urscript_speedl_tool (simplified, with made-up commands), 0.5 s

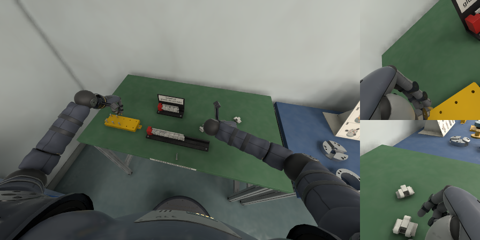R 253 617 422, 7 81 58, 99 -1 -11, 26, tips 15 19 124, 15 75 126, 6 44 74, -10 40 66, -21 39 60. L -334 560 471, -4 100 3, -23 2 -97, 0, tips 15 -38 124, 24 -50 125, 6 -54 125, -10 -42 59, -21 -40 54. Base. Head 7 54. Camera 651, 0 81 59, 100 0 0

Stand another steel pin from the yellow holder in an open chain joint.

right: speedl(in_tool([-0.001, 0.001, 0.040, -0.01, 0.00, 0.02]), a=5)
right: rq_move(222)
right: set_thumb([0.000, 0.011, 0.000])
right: set_index([0.000, -0.016, 0.000])
right: set_middle([0.000, 0.000, 0.000])
right: set_ring([0.000, 0.000, 0.000])
right: set_little([0.000, 0.000, 0.000])
left: speedl(in_tool([0.165, 0.022, -0.043, 0.00, 0.00, 0.00]), a=5)
left: rq_move(255)
left: set_thumb([0.000, 0.000, 0.000])
left: set_index([0.000, 0.000, 0.000])
left: set_middle([0.000, 0.000, 0.000])
left: set_ring([0.000, 0.000, 0.000])
left: set_little([0.000, 0.000, 0.000])
set_base([0.000, 0.000, 0.000])
set_head([0.00, 0.00])
